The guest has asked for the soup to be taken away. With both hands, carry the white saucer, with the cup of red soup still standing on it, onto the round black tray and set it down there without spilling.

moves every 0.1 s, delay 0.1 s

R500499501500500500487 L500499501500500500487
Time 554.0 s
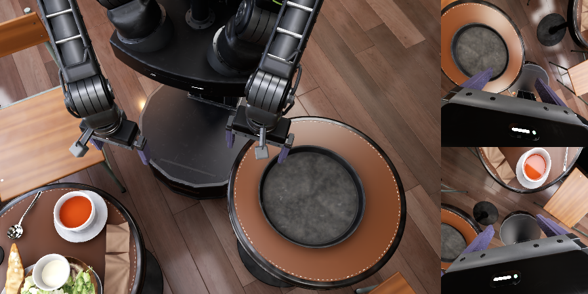C567 R444730342500600500405500531110e418636418 L523725341500600500405500531110e552631416

R497500500499500499500 L496501501499499501500
R492503499497500497473 L489503500498498504473
R486505498495500494500 L480506498497496507500
R480508496493500492470 L473508497497494509464
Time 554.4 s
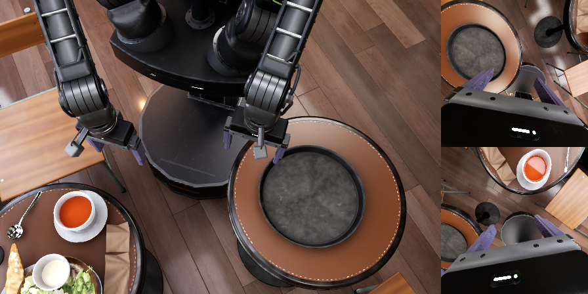C567 R441732341505600496405506531091e415635421 L518727340494600498404495528097e552631416

R475510494492500490500 L466511496496493512500
R471511494491500488475 L462512496494493513468
R469512494490500488500 L460513496494492514500
R468512493490500488479 L459513496494492515473
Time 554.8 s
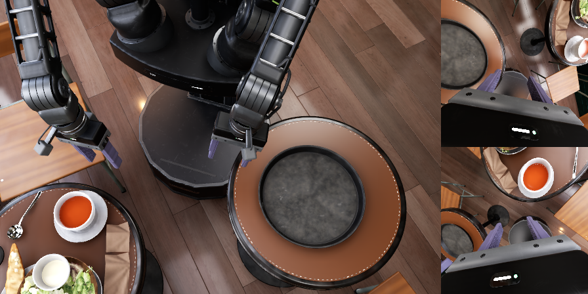C567 R430736338519597484407523529059e409635425 L504731338479597491404481519065e551631415

R468512493490500487500 L459514495494492515500
R467513494489500487481 L459515495494492514478
R466513494489500488500 L459515495494492514500
R466514493489500488482 L458515495494492515481
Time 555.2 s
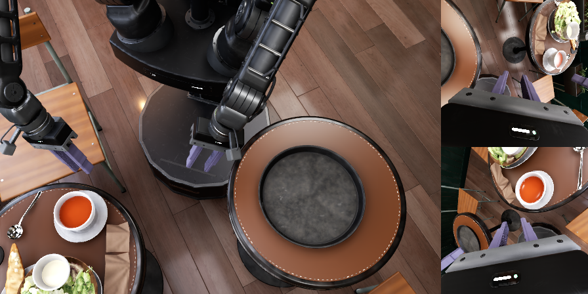C567 R413743335539586468415547523029e397640428 L483739336459588478409459509030e550631409

R473511494491500490500 L467512496495493512500
R484506497495500494500 L482507498497496507500
R492502500497500497500 L490503500498498505500
R495502500497500498500 L492503500498498504500
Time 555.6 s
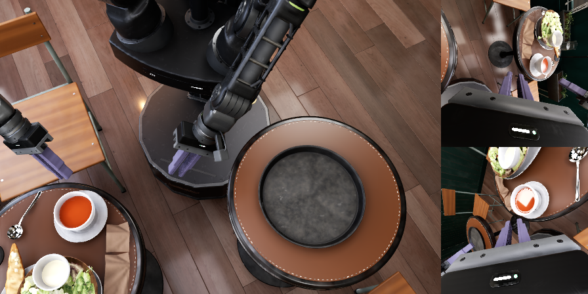C567 R405747333548578460421558518016e390644427 L473743335449581471415448504015e549632403

R494503499498500498500 L492503499498498503500
R493503499498500498500 L491503499499499503500
R493502499498500497500 L491503500499499503500
R493503500498500497500 L491504500499498503500
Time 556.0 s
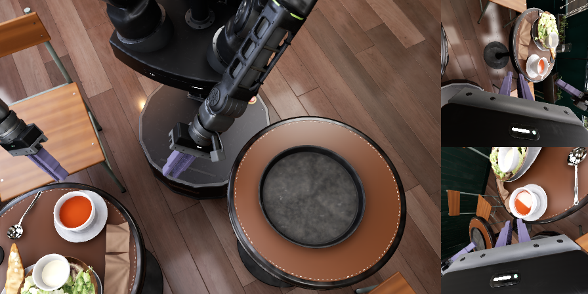C567 R401748332551575458423561516016e387647427 L469745334447578468417445503015e548633399

R493503499498500498500 L491504500499498503500e508507485
R493502499497500498500 L492505500499498503500e517513480
R492504499497500497500 L489506499498498504500e530524471
R489506498497500496500 L486504498498497505500e536533466
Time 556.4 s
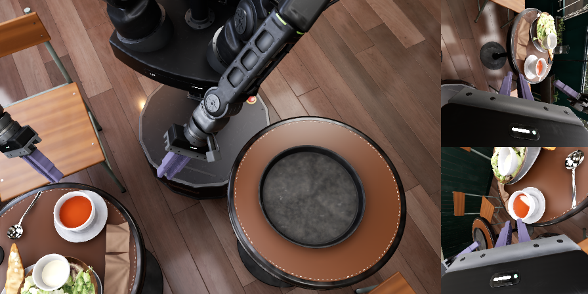C567 R398750332553572455425564514016e385649426 L465748334445576465419442502015e551635394

R488506497496500495500 L486502496497497506500e531534467
R488506499496500495500 L485504497497497506500e523534468
R488506499497500496500 L484506498498497506500e515534470
R484509496495500495500 L479511497497496507500e510543462
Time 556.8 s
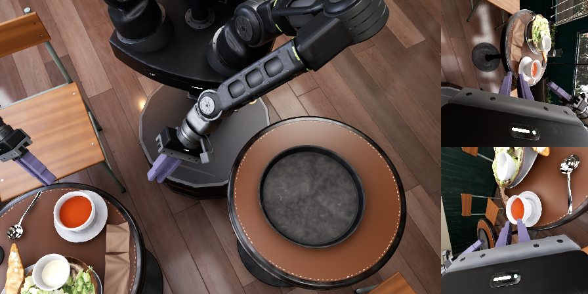C567 R392753331559565451430571510016e378656425 L458751332440569460424435500015e565653376

R475516494493500492500 L468518494495494511500e502562448
R471522492492501490500 L460524492495493513500e493580444
R474525492492501490500 L460528492495492513500e485588452
R482525492493500492500 L466529493495493512500
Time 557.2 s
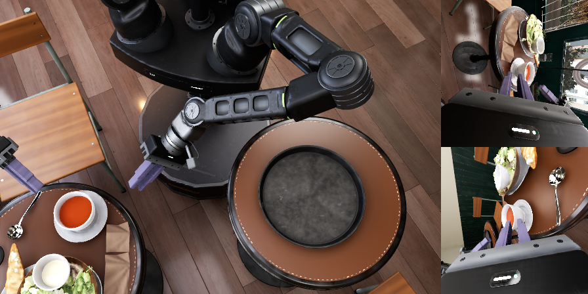C567 R381762327566551445440580502016e368674421 L442761329434555449437422497015e562685354

R490523493495500494500 L474527493496495509500
R496518494496501496500 L483522494497497506500
R501513496 L491516497
R503507498 L497510499
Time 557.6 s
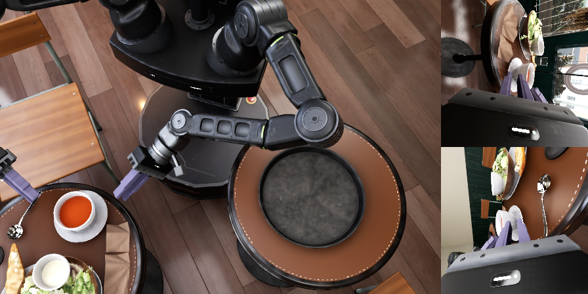C567 R378771325569543442446584497016e365685419 L433770326432547444445416497015e556704349

R502502500 L500504499
R501500501
hold
L500500501
hold
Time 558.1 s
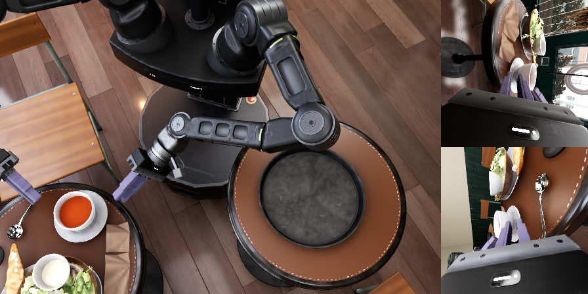C567 R378772324569543442446584497016e365687419 L433772326432547444445416497015e555707348

hold
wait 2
R501498501 L502498501
hold
hold
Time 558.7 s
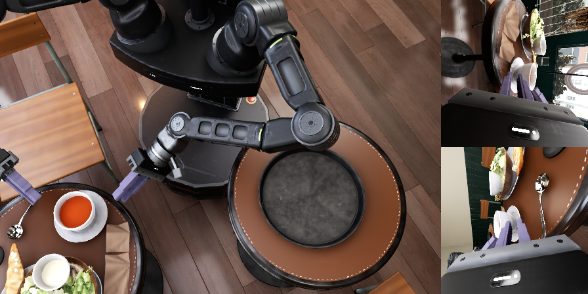C567 R378772324569543442446584497016e365687419 L433772326432547444445417497015e555707348

hold
R503503498 L498504498
R506508495 L495509495
R510512490 L492512491
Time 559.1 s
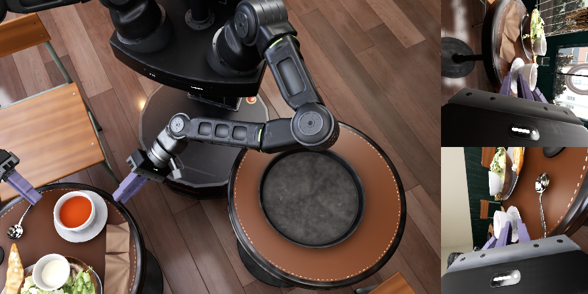C567 R379774323569543442446584497016e365689418 L432774325432547444445416497015e554708348

R513514487 L489514489
R515513487 L486513488
R515509488 L486510488
R513506491 L488507491
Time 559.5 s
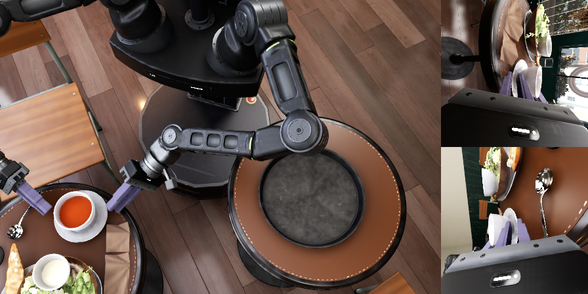C567 R384779318569543442446584497016e366693414 L426779320432547444445416497015e550712347

R511504493 L491504493
R509503495 L492502495
R507502496 L494502496
R507501497 L495501497
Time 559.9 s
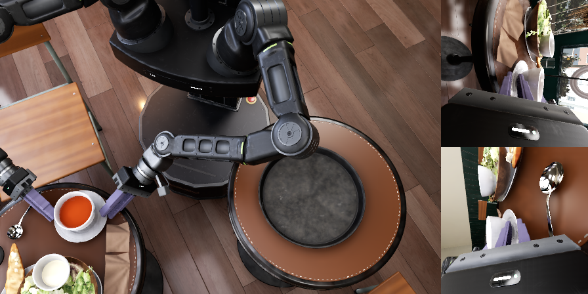C567 R389781314569543442445584497016e367695412 L422782316432547444445417497016e544714345

R507500498 L496500498e497508501
R506500499 L497500499500500501500e499507501
hold
hold
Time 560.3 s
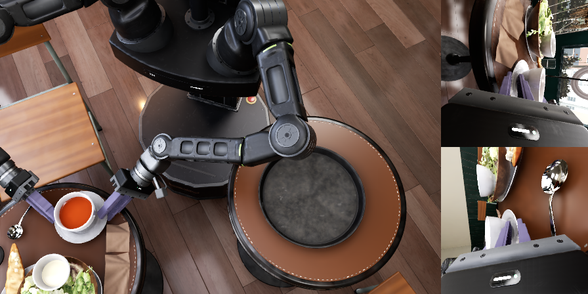C567 R390782314568543441445584498017e367695411 L420783316432547444445416497016e544716346

R503498501500499499483 L500497500500500501484
hold
hold
L499498501499500500500
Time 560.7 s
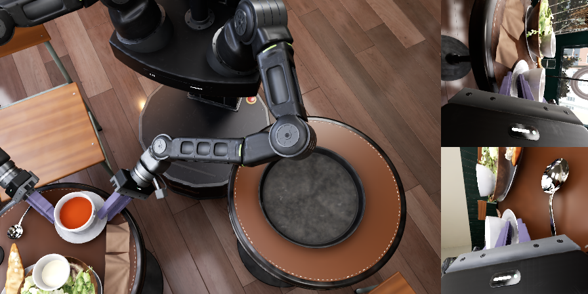C567 R390782314569543442445584497017e367695411 L421783315432547444445416497016e544716346

hold
hold
L498496501
hold
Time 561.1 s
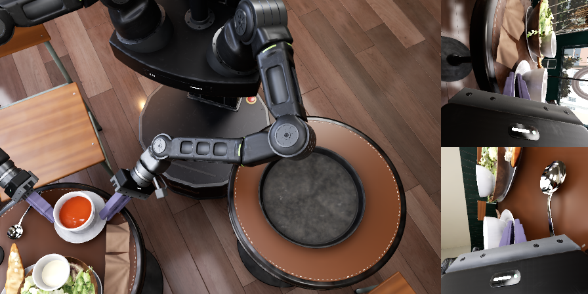C567 R389782314568544442445583498005e367695411 L421783315433547443444417497006e543716345

hold
R506495501 L498495501
R506493501 L498492501
R506489500 L498488501
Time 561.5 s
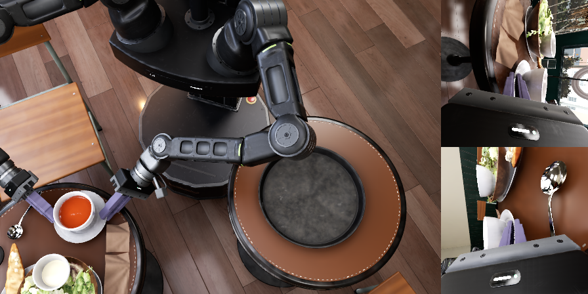C567 R389781314568544442445583498005e367694411 L421782316433547443444417497006e543714345

R505485500 L498484501
R505482501 L497482501
R505483501 L498483501
R506486500 L498485501
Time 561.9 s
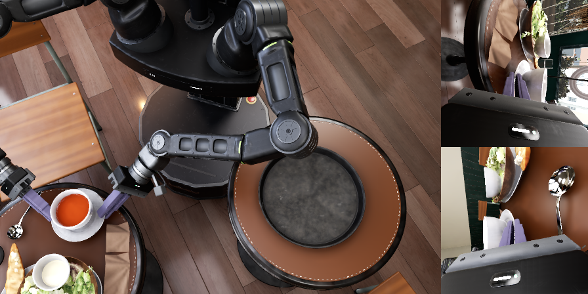C567 R389776314568544441444583498005e367690412 L421776316433547443444417497006e544710345

R506489500 L498489500
R505492501 L497492501
hold
hold
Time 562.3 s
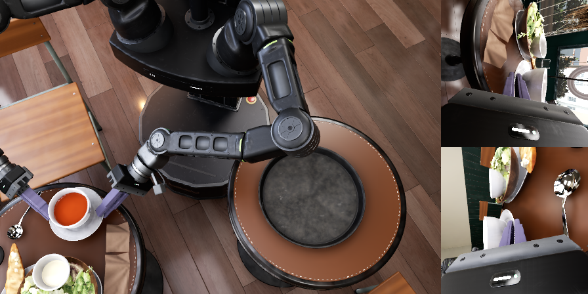C567 R389774314568544442444583498005e368688413 L421774315433547443444417497006e544708345

hold
R510496501 L502496501
R516495502 L508495502
R523493503 L515493503
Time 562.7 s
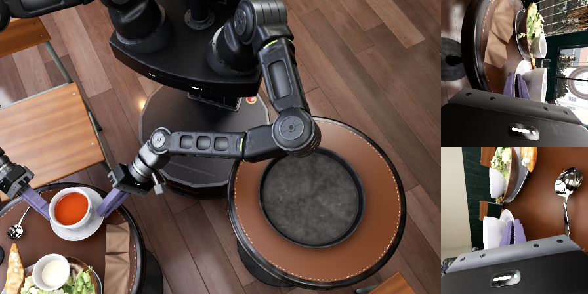C567 R390773314568544441445583498005e368688413 L422774316433547443444417497006e544708345

R528492503 L521492504
R535491504 L528491504e528496510
R542490505 L534491505
R549490505 L542491505
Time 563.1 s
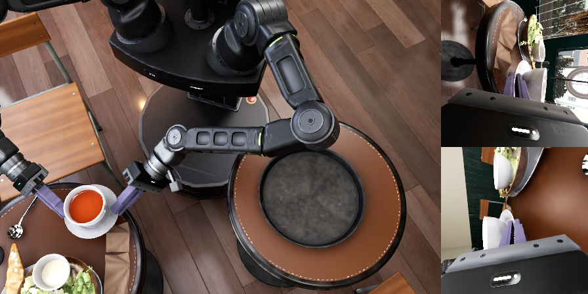C567 R404771315568544441444583498005e368681415 L436771317432547444444417497006e559703350

R554490506 L547492506
R557491507 L550493507
R558492508 L550493507e546490537
R558492508 L550493506e543491542
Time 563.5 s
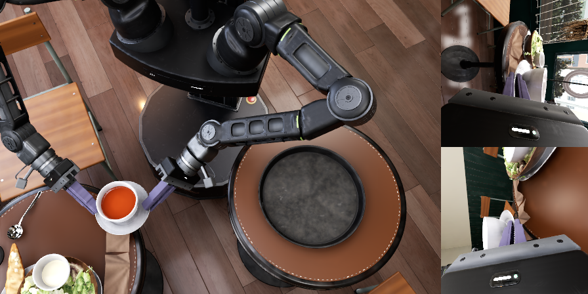C567 R426769317567544441444583498005e369678416 L458769319432548444444417497006e579696363

R558493508 L551494506
R558494508e500512493 L550495507
R557495508 L550495507
R555496508 L548496506
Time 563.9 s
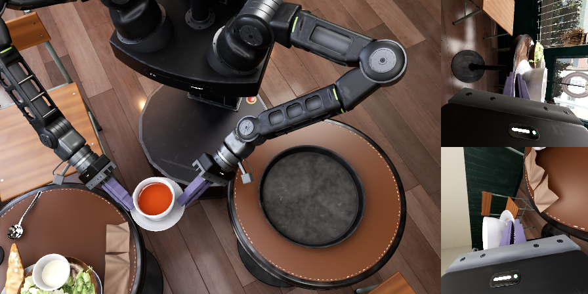C567 R447767319568544441444583498005e368681415 L479767321432548444445417496006e591691379

R553496509 L545496506
R554496510e491585507 L545497506
R556495509e506583499 L548497506
R558495508e520568489 L550497506
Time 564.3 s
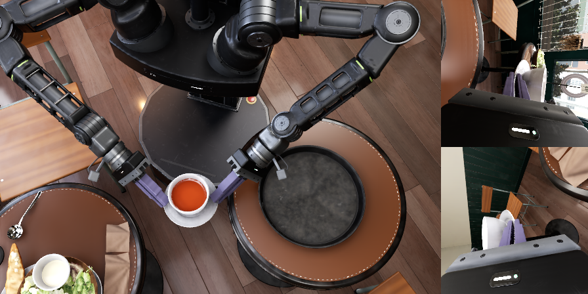C567 R472767321568544441444583498005e365718417 L504767323432548444444417497006e603691411

R558496508e527554483 L550498507
R557496509e532543480 L550498507
R557497509e534531476 L549499506
R550497508e529514475 L542499506e495497522
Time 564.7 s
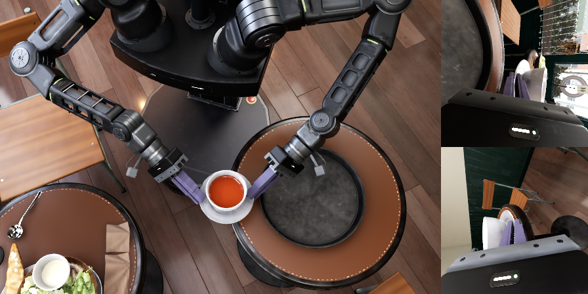C567 R495766323567544441444583498005e378739409 L527767326432548444445417497006e603697434

R541498507e522501476 L533499506e496473501
R535498507e519496477 L528499505e496468492
R538498507e522495476 L530499504e496474492
R547498508e530491470 L539498505e496480494
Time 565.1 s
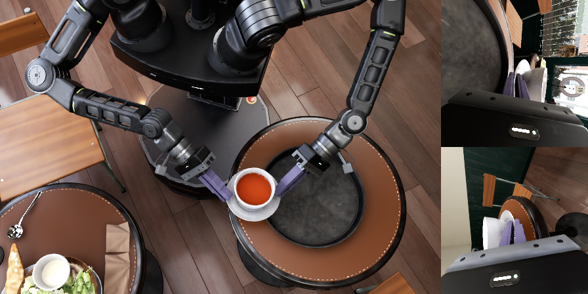C567 R511767325568544441444583498005e388739399 L543767327432547444445417497006e601684433

R553498509e537486466 L546499506e498488497
R555499510e541482467 L548500506
R552500510e542480471 L545501506
R547500509e540481476 L540501506
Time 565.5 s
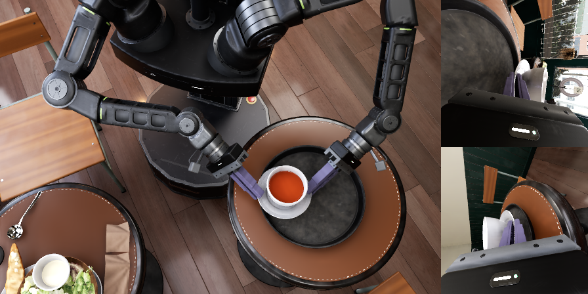C567 R534768327567544440444583498005e405732385 L565768329432547444445417497006e600681432

R540500508e535483482 L533501505
R533500507e531483486 L526501504
R525499506e523487491 L518500502
R517499505e517491494 L510500501
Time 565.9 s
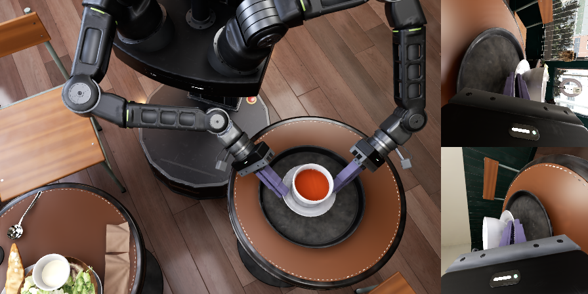C567 R547769328568543441445583498005e418726378 L579769331432547444445417497006e601684431

R511499504e511492496 L504499501
R508498504e507492497 L500498501
Re504494498 L498498500
hold
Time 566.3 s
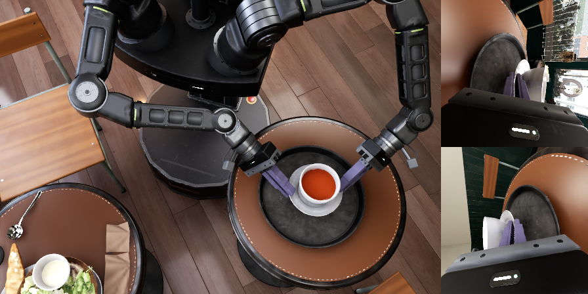C567 R550770328568543441445583498005e421723377 L582770331432547444444417497006e601685431

hold
R503500503 L496500500
R503504504 L496504500
R503508504 L495509500
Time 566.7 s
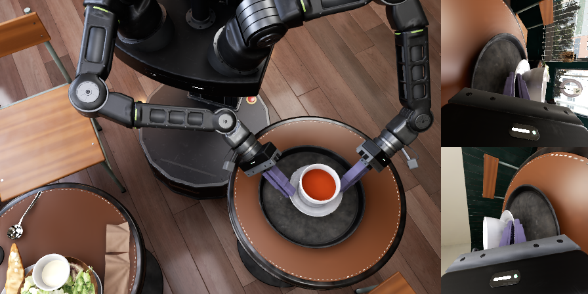C567 R550771328568543441445583498005e421724377 L582771331432548444444417497006e602686431

R503511503 L495512500
R503511503 L495512500
R502510504e504502500 L495510500
R503507504e504498499 L495507500
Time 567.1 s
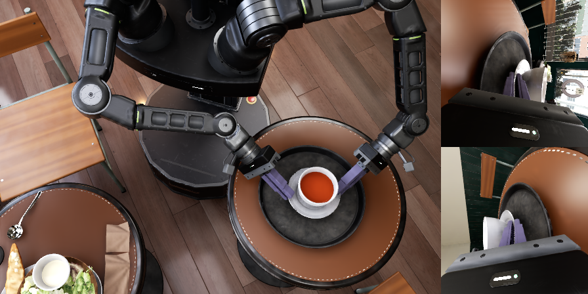C567 R550777328568543441445583497005e422726378 L582777331432547444444417497006e603690430

R503504503e503498499 L496504500
R503502503 L496503500
R502501503 L495502500
hold
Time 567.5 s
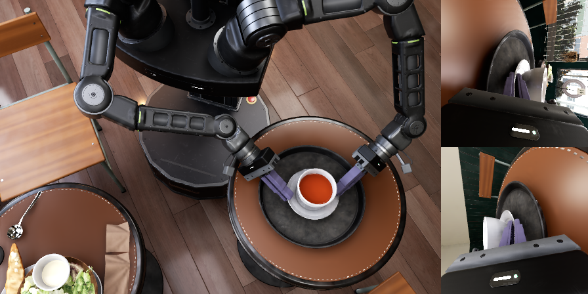C567 R550780328568543441445583497005e423726378 L582780331432547444445417497006e603692429

R503498503
hold
hold
R503497503501499499510 L496497500499500501510
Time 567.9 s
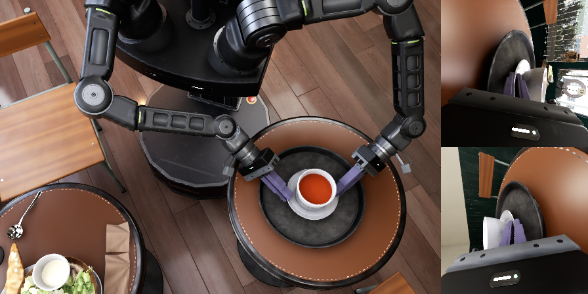C567 R550780328568543441445583497005e423726378 L582780331433547443444417497006e603692429

R503497503501499499507 L496497500499500501506
hold
hold
R499499501
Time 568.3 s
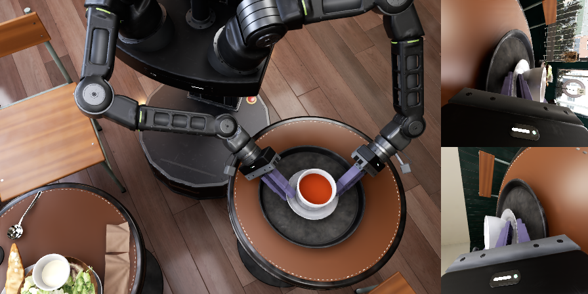C567 R551779329569544442445584498013e423726377 L581780331432547443445417497012e603692430

R495497502 L502498502500500501500
R491495503 L507495503
R486491505 L512491507
R484487510499500500514 L515487511500500500514
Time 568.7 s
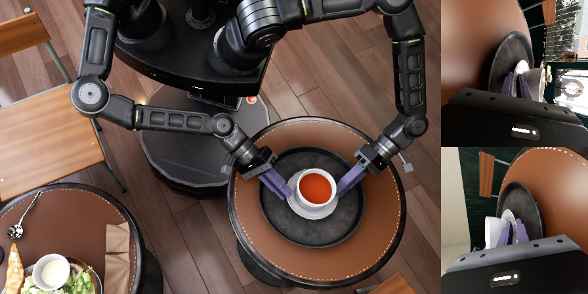C567 R547777330569543442445584498012e419724378 L584778332432546443445416497012e603692430

R482479513 L516479514e496481501
R482472514500500500531 L516472515500500500531e494471496
R486470512 L513469513e492468493
R490472510500500500530 L509471509500500500531e491470491
